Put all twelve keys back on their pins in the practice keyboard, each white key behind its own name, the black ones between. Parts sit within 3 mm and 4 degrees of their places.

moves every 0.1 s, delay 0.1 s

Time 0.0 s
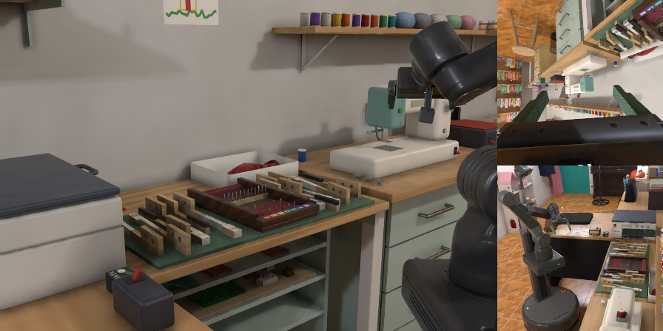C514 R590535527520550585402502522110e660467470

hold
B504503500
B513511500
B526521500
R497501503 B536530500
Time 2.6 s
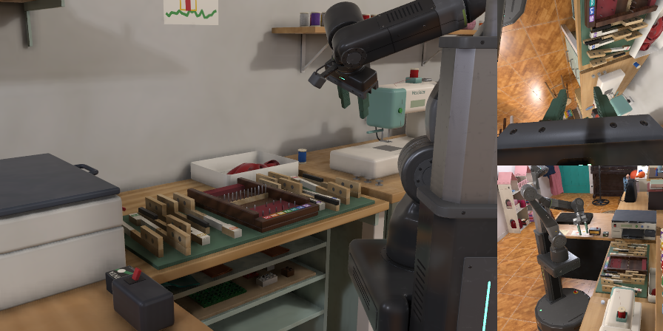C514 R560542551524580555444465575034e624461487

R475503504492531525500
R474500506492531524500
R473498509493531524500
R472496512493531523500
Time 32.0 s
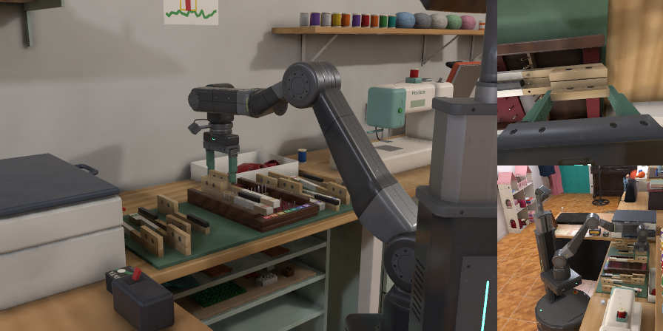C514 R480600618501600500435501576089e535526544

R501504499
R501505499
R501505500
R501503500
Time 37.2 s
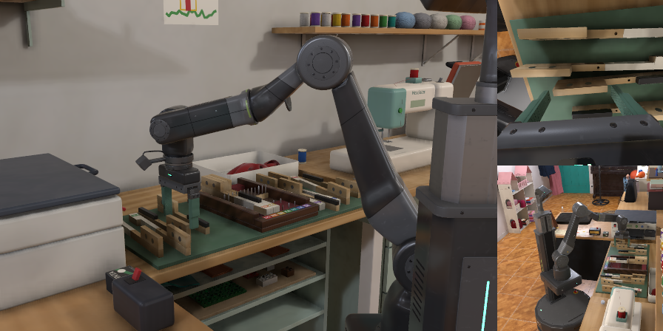C514 R460607545500600500437500578103e537512509

R501505500
hold
hold
R501499500500500500473
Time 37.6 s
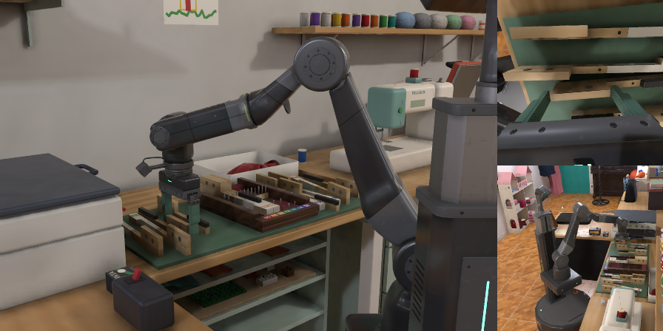C514 R460610545500600500437500578103e536513509

hold
hold
hold
hold
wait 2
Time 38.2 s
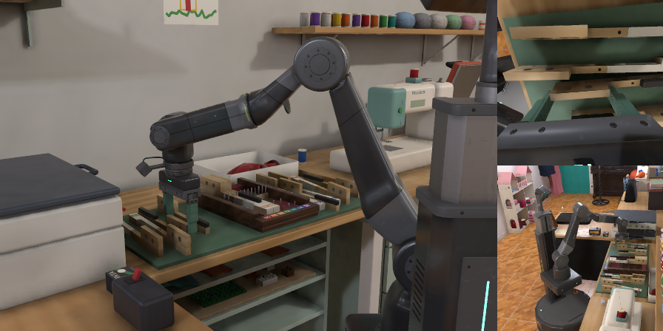C514 R460610545501600500437500578089e536513509

hold
R500486500
R501471500
R502458503
R502453508500502500500
R503460518500514500500
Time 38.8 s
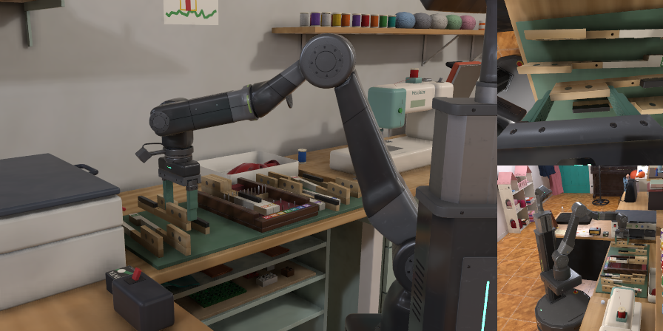C514 R460600546500600500437500578089e539511508

R505473527500527500500
R506486531500535500500
R506495530500537500500
R506499527500537500500
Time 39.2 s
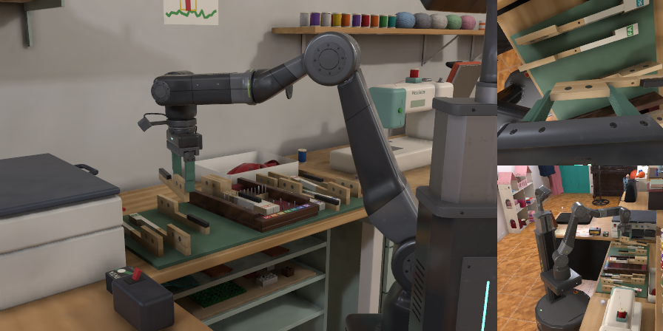C514 R461587556500600500466500594089e541511512

R505500525500537500500
R505499524501537500500
R505500523501537500500
R505499522500537500500
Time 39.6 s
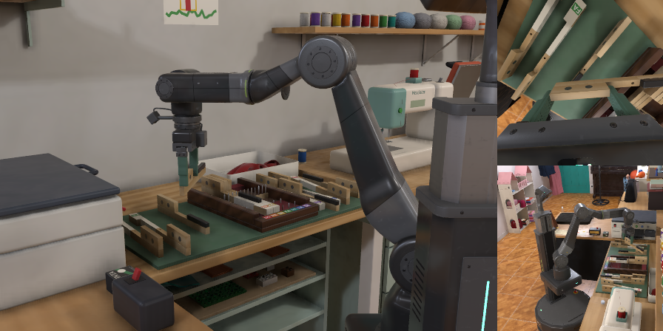C514 R463587567501600500521500598089e539512516

R504499521500537500500
R504499521501537500500
R504500520501537500500
R504499520500537501500
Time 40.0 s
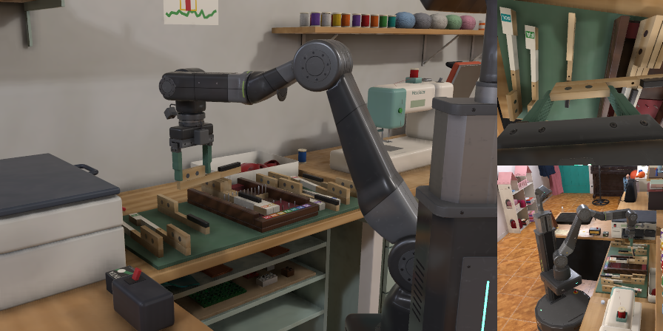C514 R465587576501600500570500572089e538514521

R505499521500537501500
R505499522500537500500
R504499521500537500500
R504499522500537500500
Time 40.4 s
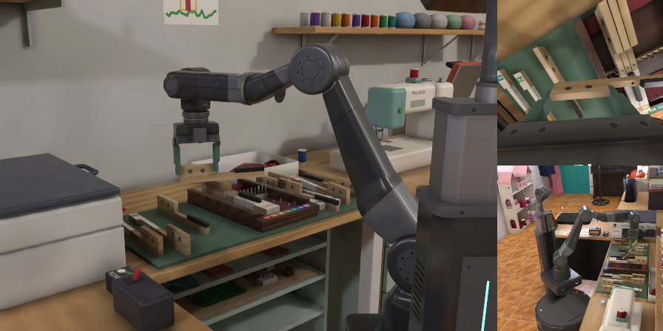C514 R466587585500600499597500524089e536516526

R505499523500537500500
R506499525500537500500
R506499526501537500500
R506502527501536500500
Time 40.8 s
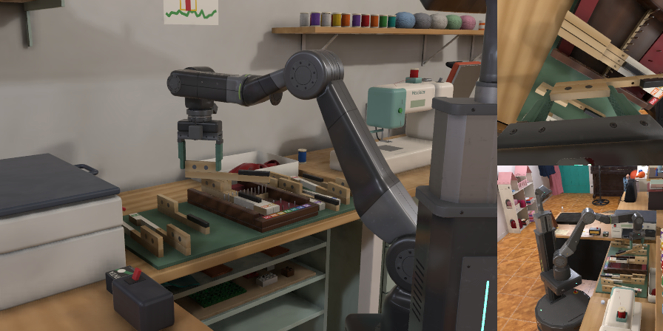C514 R468587596500600499595500469089e534520532

R505504527500533500500
R505508523500525500500
R504510516501516500500
R502506507501508500500
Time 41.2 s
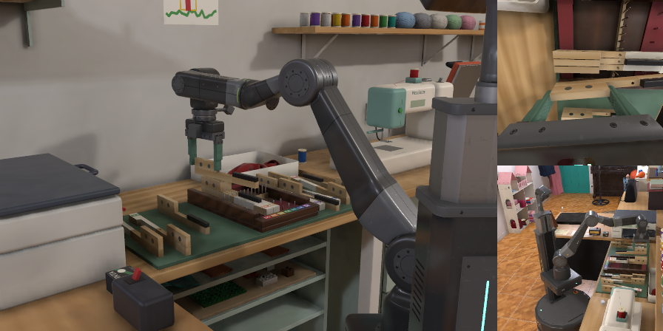C514 R470589607500600499571500429089e532524538

hold
hold
R501499499
hold
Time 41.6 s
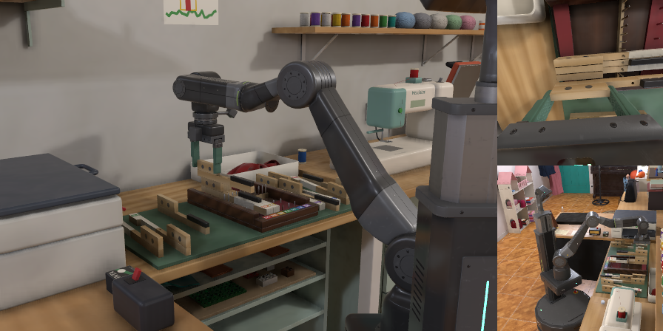C514 R470591609500600500565500424089e532525540

hold
R501499498
R501499498499501500500
hold
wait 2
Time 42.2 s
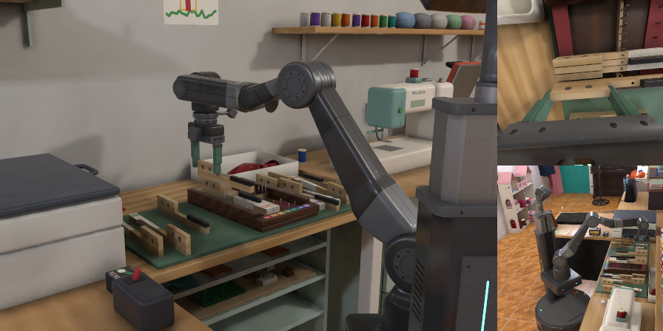C514 R470591609500600499565499424089e532525540

R500499498
R500500498
R500502498
R501504499
R501505499
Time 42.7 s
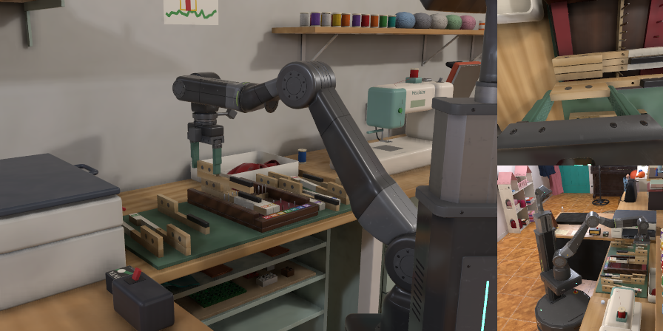C514 R470592608500600499565500424089e532525540

R501505499
R501504499
R501504499
R501504499
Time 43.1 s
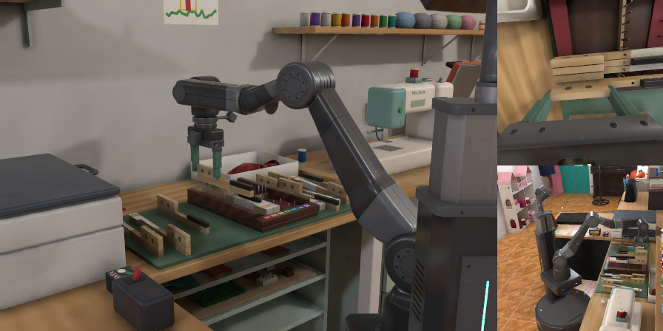C514 R470594608500600499565499424089e531525540

R501505499
R501505499
R501504499
R501504499
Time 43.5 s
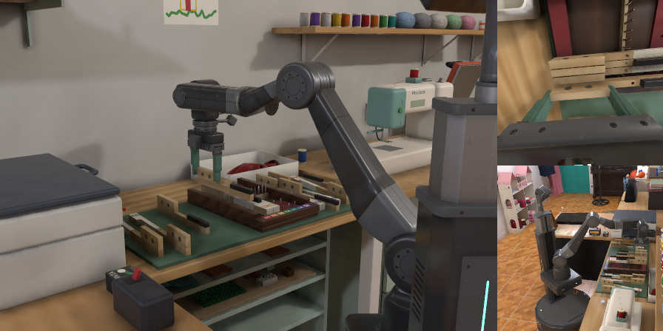C514 R470597608500600499565499424089e531526540

R501504499
R501499499
hold
hold
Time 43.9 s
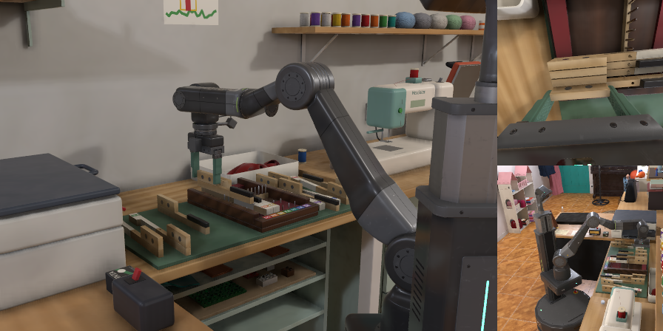C514 R470598609500600499565499424089e531526540

hold
hold
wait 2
R501497499
R501496499
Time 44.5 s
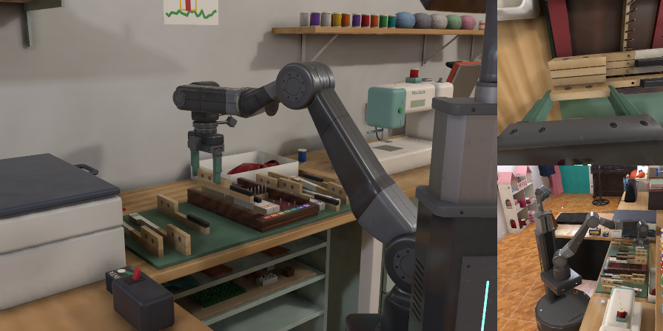C514 R470598608500600499565500424089e531526540

R501495499
R501495499
R500496499501500501500
R500497499
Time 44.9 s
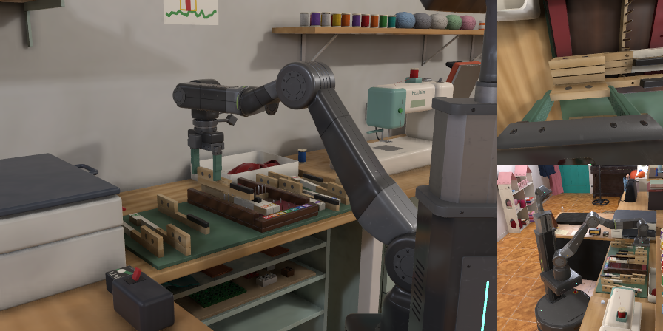C514 R470596608500600499565500424089e531526540

R501497499
hold
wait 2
R501499500
R501500500500499499500
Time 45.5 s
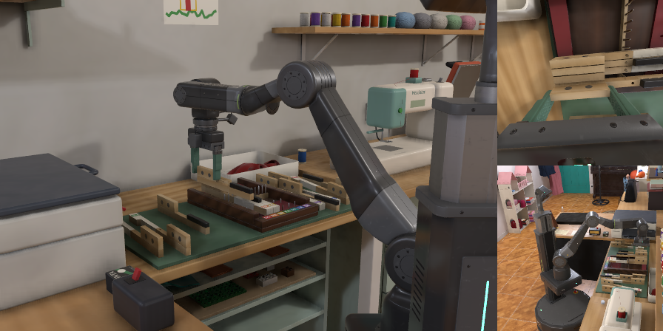C514 R470595608499600500565501424089e532525539

R501502500
R501503499
R501504499
R501504499
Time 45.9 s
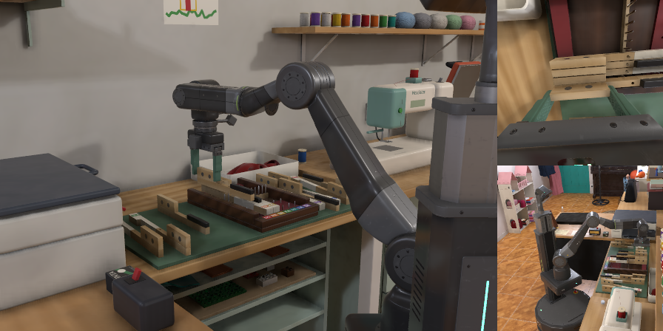C514 R470597609500600500566500424089e531526540

R501504499
R501504499
R501504499
R501504499
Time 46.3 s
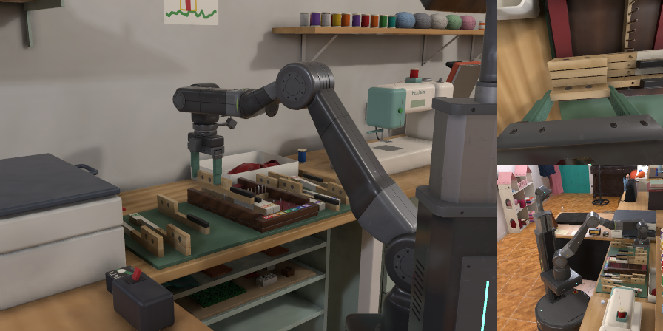C514 R470599609500600500565500424089e531526540

R501504499
R501504499
R501503499
R500503499
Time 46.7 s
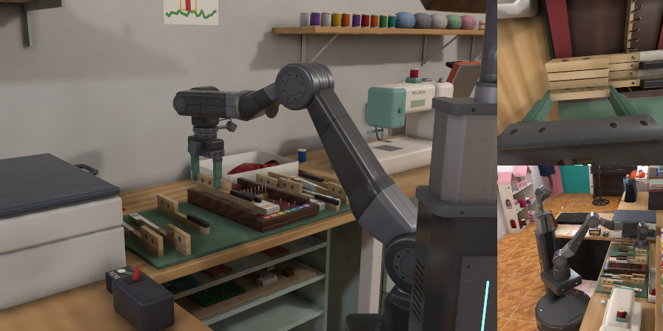C514 R470601609500600500565500424089e531526540

R500504499
R501504499
R501502500
R501500500
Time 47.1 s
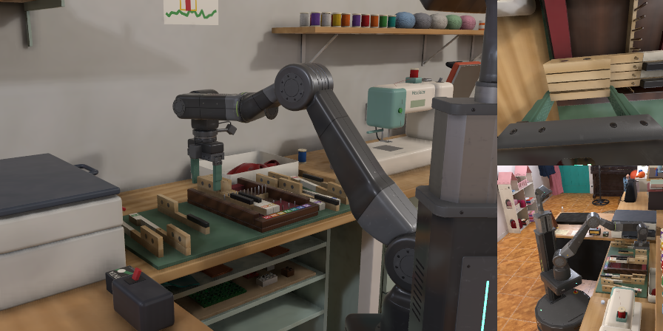C514 R470603609500600500566500424089e530526540

hold
hold
R501499499500500500510
hold
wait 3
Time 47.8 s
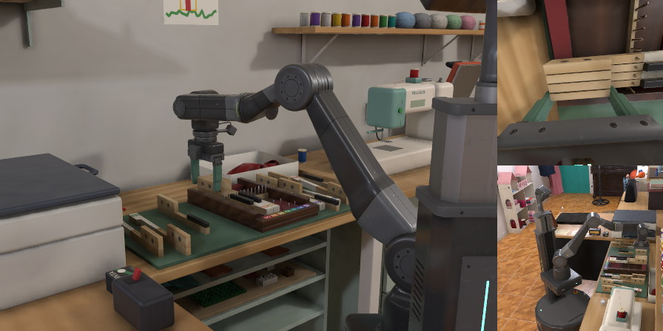C514 R470604609500600500565500424097e530527540

hold
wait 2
R501486499
R505475499
R521474501500501500500
